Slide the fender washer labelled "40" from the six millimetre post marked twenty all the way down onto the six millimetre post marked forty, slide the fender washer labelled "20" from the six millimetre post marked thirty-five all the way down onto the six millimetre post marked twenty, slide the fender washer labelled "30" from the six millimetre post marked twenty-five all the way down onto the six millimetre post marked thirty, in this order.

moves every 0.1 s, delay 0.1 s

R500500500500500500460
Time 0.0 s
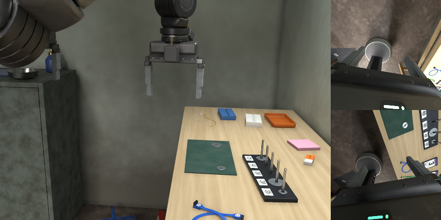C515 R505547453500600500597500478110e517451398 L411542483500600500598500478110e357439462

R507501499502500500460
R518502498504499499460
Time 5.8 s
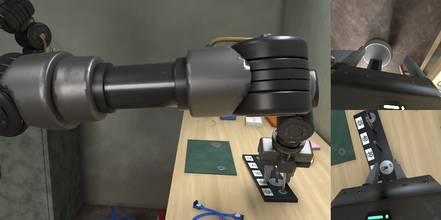C515 R571597446507587549599500486038e534520360 L412568484500600500598500478110e357465462

R499480500
R499474500
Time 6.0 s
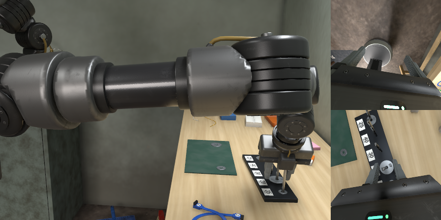C515 R571594446507587549599500486038e534519360 L412568484500600500598500478110e357465462

R500473500
R500472500
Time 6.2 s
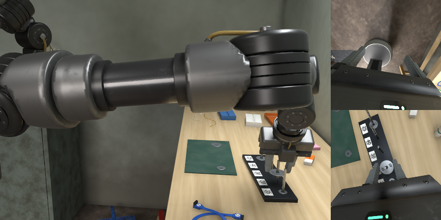C515 R570589446507587549599500486038e533517359 L412568484500600500598500478110e357465462

R500474501
R500480508
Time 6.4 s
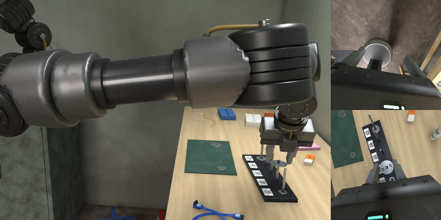C515 R571583446507587550599500486038e533515359 L412568484500600500598500478110e357465462

R500487515e503501515
R501494520e502492519
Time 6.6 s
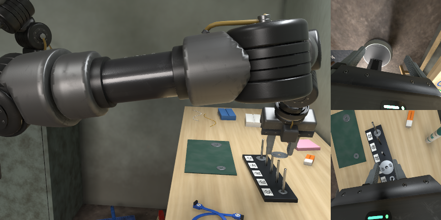C515 R571578447507587550599500487038e533514360 L411568483500600500598500478110e357465462

R501496524e500483522
R501497525e498477524
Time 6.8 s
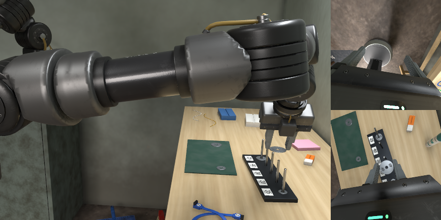C515 R571577451507587549599500486038e533513364 L412568484500600500598500478110e357465462

R500499529e497478529
R501502536
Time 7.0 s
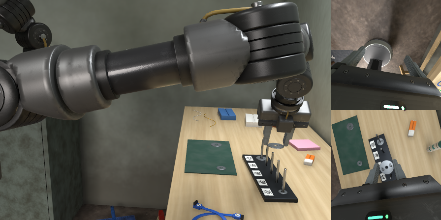C515 R571577457507587549599500486038e533508370 L412568484500600500598500478110e357465462

R500507533
R500510523 L500500500
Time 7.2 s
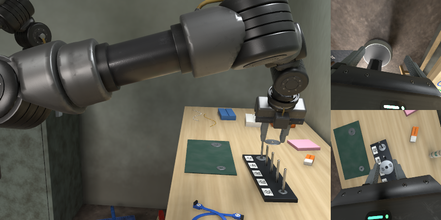C515 R571577464507587549599500487038e532504378 L411568483500600500598500478110e357465462

R501508511
R501504503
